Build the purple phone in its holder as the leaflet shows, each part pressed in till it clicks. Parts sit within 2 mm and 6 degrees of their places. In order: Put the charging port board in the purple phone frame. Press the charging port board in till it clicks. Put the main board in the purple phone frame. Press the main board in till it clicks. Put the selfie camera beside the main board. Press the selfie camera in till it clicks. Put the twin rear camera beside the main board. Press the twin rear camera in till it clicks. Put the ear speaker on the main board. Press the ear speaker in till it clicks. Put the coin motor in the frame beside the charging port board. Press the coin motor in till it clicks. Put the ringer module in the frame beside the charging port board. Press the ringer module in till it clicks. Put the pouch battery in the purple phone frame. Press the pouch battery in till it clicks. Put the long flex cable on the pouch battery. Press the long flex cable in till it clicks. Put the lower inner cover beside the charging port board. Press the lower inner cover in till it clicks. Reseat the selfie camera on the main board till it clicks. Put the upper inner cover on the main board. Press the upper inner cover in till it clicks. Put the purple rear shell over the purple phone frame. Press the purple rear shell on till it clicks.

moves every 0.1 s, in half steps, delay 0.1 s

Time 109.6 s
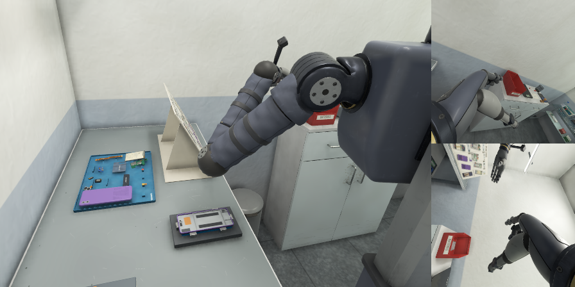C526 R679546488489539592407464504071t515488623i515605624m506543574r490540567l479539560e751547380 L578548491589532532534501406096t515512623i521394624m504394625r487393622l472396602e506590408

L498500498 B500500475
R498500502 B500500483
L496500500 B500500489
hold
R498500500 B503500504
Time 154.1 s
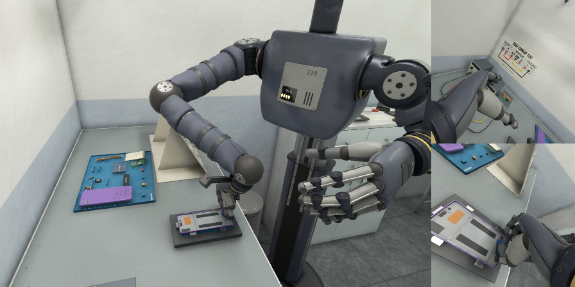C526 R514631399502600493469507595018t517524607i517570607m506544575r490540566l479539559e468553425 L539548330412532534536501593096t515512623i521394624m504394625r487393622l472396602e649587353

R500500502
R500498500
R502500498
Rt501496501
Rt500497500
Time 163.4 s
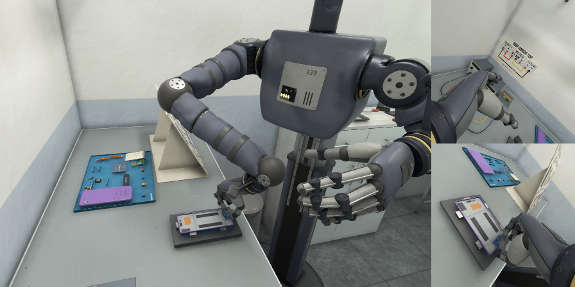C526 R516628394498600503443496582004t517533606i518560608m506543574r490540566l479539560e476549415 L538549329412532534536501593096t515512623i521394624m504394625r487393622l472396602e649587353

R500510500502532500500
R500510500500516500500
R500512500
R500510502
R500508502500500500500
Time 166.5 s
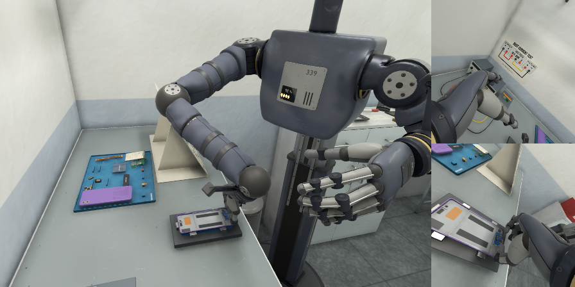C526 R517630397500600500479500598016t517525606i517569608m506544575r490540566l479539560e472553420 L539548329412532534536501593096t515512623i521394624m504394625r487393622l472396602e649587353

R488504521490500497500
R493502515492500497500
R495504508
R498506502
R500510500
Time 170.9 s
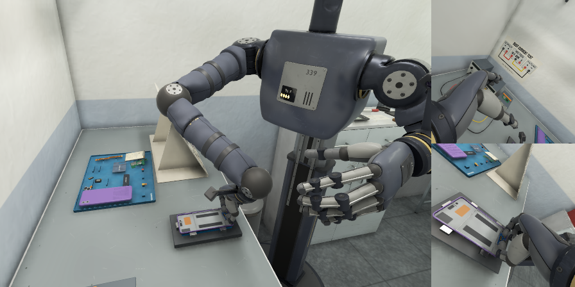C526 R516631395499600504467496594004t517532606i518559607m506544573r490540565l479539559e475553417 L538548329412532534536501593096t515512623i521394624m504394625r487393622l472396602e649587353

R500504500500504500500t500502499i500498499m500500499r500500499
R500502500500510500500t500501501i499502501m500500502r500500502l500500501
R498502500500512500500
R498502502500512500500i499503501
R500504502500512500500
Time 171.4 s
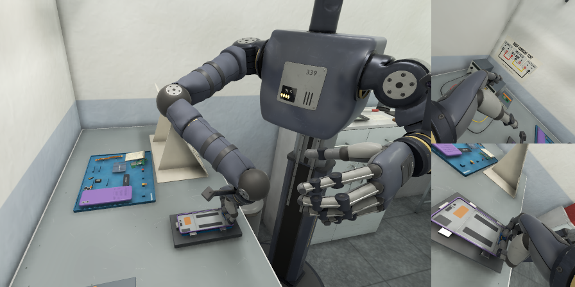C526 R516631394499600504475496597003t517533606i518560607m506543574r490540566l479539559e475553418 L539548329412532534536501593096t515512623i521394624m504394625r487393622l472396602e649587353

R500504500500512500500
R498504502500512500500t501500501i500502501
R498504502500512500500
R500504500500514500500
R500504500500512500500
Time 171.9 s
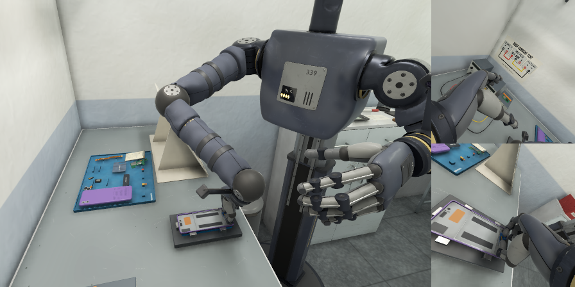C526 R516631394499600504486496599003t518534606i518561607m506543574r490540566l479539559e474554419 L539548329412532534536501593096t515512623i521394624m504394625r487393622l472396602e649587353

Rt500498502i499501502
R500504502500502500500
hold
R500506500
Rt501493501i499506501
R502504500t500488502i498511501
R504500500t500487502i498512501
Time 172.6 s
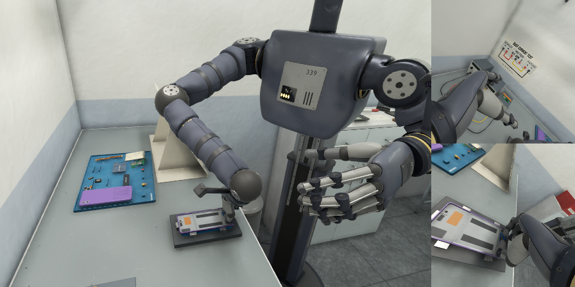C526 R516631394499600504489496599009t518530606i518564607m506543574r490540566l479539559e473554420 L539548329412532534536501593096t515512623i521394624m504394625r487393622l472396602e649587353

R508496501t500489501i498511501
R510494501t500492501i500503500
R508492501t500501499i501497499
R504494500t500505499
Rt499506499
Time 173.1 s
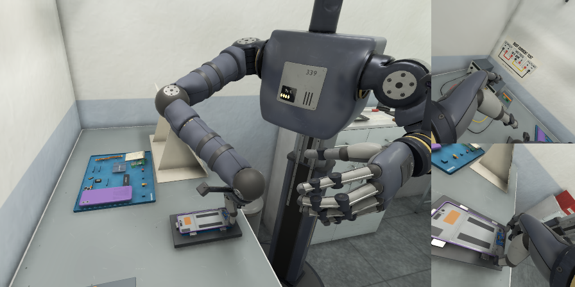C526 R517630394499600504489496599022t518520607i517571608m506543574r490540566l479539559e474554419 L539548329412532534536501593096t515512623i521394624m504394625r487393622l472396602e649587353

R500498502i500498500
hold
R500500500
R500500500500498500500
R500498500500488500500
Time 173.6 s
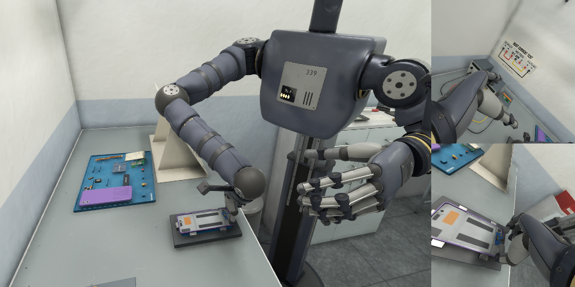C526 R517630395499600504489496599016t517525607i517569608m506543574r490540566l479539559e474554419 L539548329412532534536501593096t515512623i521394624m504394625r487393622l472396602e649587353

R498494500500476500500
R498494500500460500500
R498496500498446500500
R498498498498436500500
R496498498498432500500
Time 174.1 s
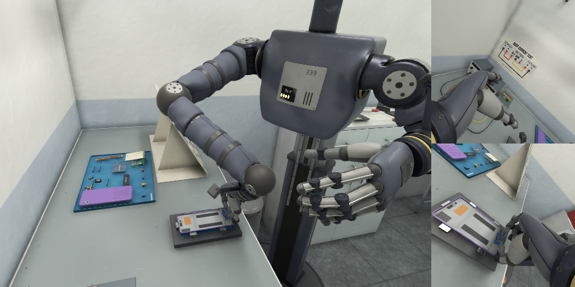C526 R517629394499600502455497589016t517525607i517569608m506543574r490540566l479539559e477550415 L539548329412532534536501593096t515512623i521394624m504394625r487393622l472396602e649587353

R496500498500430500500
R494500497500430500500
R496500498498430498500
R496500500498430498500
R496500498500430498500e492492505
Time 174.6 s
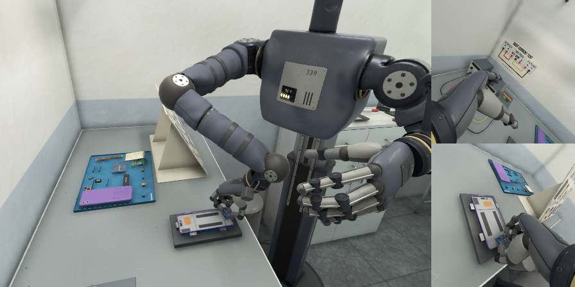C526 R516629393499600500409499542016t517525607i517569608m506543574r490540566l479539559e478543412 L539548329412532534536501593096t515512623i521394624m504394625r487393622l472396602e649587353

R496500498500432500500
R496500498500436500500
R496500496500440498500e485480509
R496502498500454498500e476504522
R498504500500470500500e476518524
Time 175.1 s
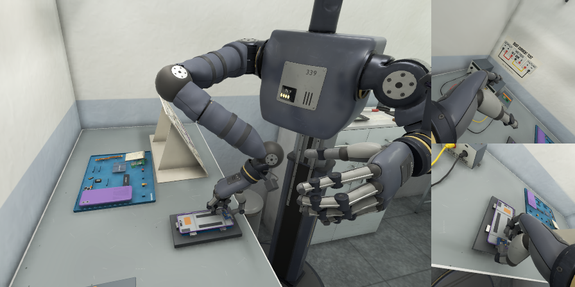C526 R515629392500600500402500483016t517525607i517569608m506543574r490540566l479539559e474540415 L539548329412532534536501593096t515512623i521394624m504394625r487393622l472396602e649587353

R498508500500486500500e487522517
R500510500e493522511
R500508498498500500500e495514508
R498506498
R496504500
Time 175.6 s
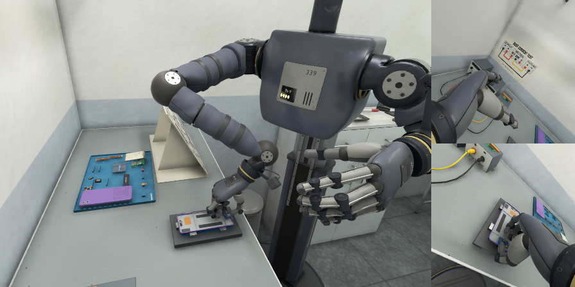C526 R514631392500600500404500473016t517525607i517569608m506543574r490540566l479539559e472545417 L539548329412532534536501593096t515512623i521394624m504394625r487393622l472396602e649587353

R494502499
R494500499
R494500499
hold
R496500500
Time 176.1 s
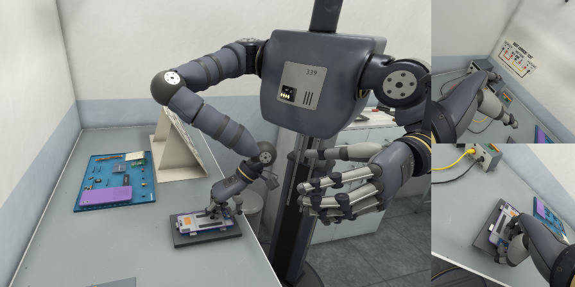C526 R513631392500600500404500473018t517523607i517569608m506543574r490540566l479539559e472544418 L539548329412532534536501593096t515512623i521394624m504394625r487393622l472396602e649587353

hold
Rt501503499
R498498500
R500496500
R502492504t500504498
R501490508
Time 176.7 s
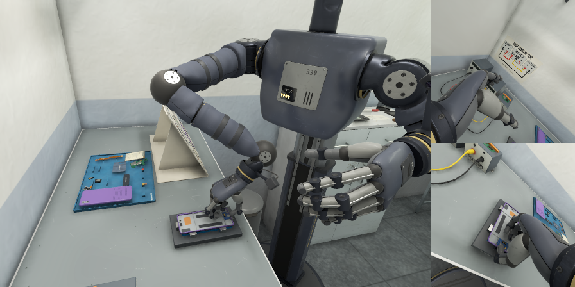C526 R513630392500600500404500473016t518525606i517569608m506543574r490540566l479539559e471544418 L539548329412532534536501593096t515512623i521394624m504394625r487393622l472396602e649587353

R501490510t500501500
R501492510t500499501
hold
hold
hold
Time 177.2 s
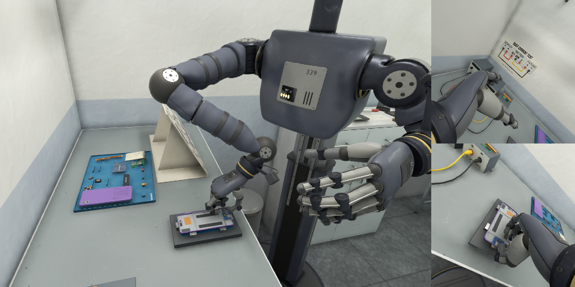C526 R514629394500600500404500473015t517525606i517569608m506543574r490540566l479539559e471543418 L539548329412532534536501593096t515512623i521394624m504394625r487393622l472396602e649587353

R506502503
R514504503
R522504506
R526506506
R522506506
R516504505
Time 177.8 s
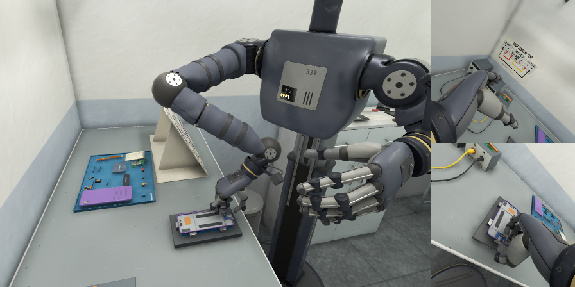C526 R518630395500600500404500473015t517525606i517569608m506543574r490540566l479539559e474546416 L539548329412532534536501593096t515512623i521394624m504394625r487393622l472396602e649587353

R508506503
R504508502
R500510500
R500512500
R500514500
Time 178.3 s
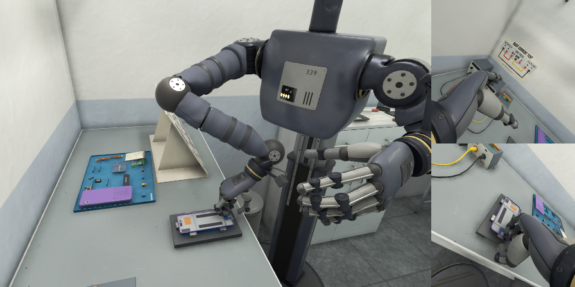C526 R520631396500600500404500473015t517525606i517568607m506543574r490540566l479539559e475548415 L539548329412532534536501593096t515512623i521394624m504394625r487393622l472396602e649587353

R502518500
R502518500
R502518500i499501504
R502518500i499502505
hold
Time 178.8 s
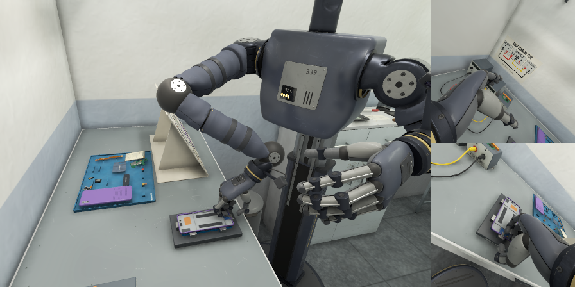C526 R519632396498600498404498473015t517525606i518568604m506543574r490540566l479539559e476549415 L539548330412532534536501593096t515512623i521394624m504394625r487393622l472396602e649587353

Ri499503506
Ri499503507
hold
R504520500i499504507
R504522500
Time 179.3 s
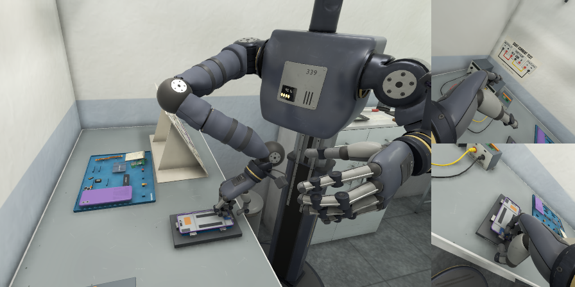C526 R519632396498600498404497473015t517525606i517568606m506543574r490540566l479539559e476549415 L539548330412532534536501593096t515512623i521394624m504394625r487393622l472396602e649587353

R504524500i499504507
R504526500i498505508
R504528500
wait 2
R504524500 L496498496
R504512500i498506508e497496506 L496484496e500484498
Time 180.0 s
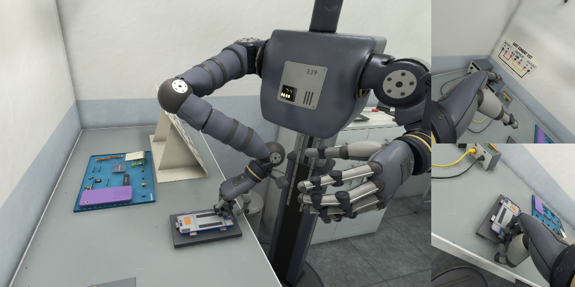C526 R519632396497600497404496474015t517525606i517568606m506543574r490540566l479539559e476549415 L539548330412532534536501593096t515512623i521394624m504394625r487393622l472396602e649587353

R502498500e499482506 L498472496e500470500
R500492500e498476504 L498470496e502468502
R498492502 L498482500e500480502
R498496502502500498500i500503501
Ri500501499
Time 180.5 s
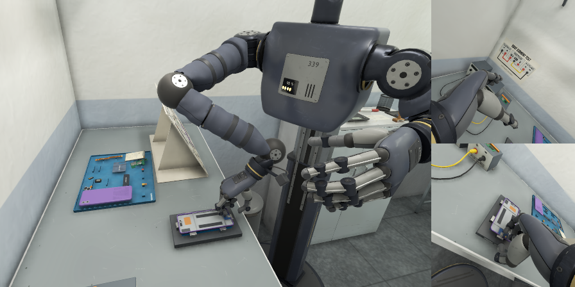C526 R520630396499600500404499473017t517525606i516572613m506543574r490540566l479539559e476545415 L539542329412532534536501593096t515512623i521394624m504394625r487393622l472396602e649581353

Ri500500498 L500500500
Ri501498497
Ri501497496
R500500500i501497497
R498496500t500503500i501494498 L500500500
